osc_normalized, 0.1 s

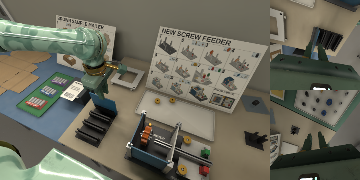R 376 -458 1061, 0 0 -100, -78 -62 0, 22. L 375 268 987, 0 0 -100, -100 -5 0, 21. Base. Camera 132 31 1383, 59 25 -76, 39 -92 0

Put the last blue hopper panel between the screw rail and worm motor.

[0.000, 0.000, 0.000, 0.000, 0.000, 0.000, 0.60, -0.001, 0.011, 0.002, 0.000, 0.000, 0.000, 0.62, 0.000, 0.000, 0.000]
